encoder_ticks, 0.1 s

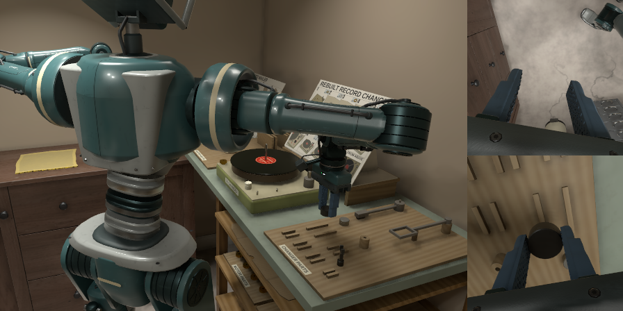R joints 76 95 -99 127 -103 72 -101, 291 -398 88, 0 0 -100, 70 71 0, 35. L joints 128 85 -116 132 -79 97 -20, 309 330 252, 0 0 -100, -92 -39 0, 50. Torso joints 492. Base. Camera -667 -520 583, 87 36 -35, 39 -92 1
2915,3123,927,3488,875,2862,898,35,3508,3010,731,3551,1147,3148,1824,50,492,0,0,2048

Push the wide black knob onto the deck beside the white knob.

2924,3010,928,3518,854,2893,1043,0,3507,3010,731,3551,1146,3147,1823,50,493,0,0,2048
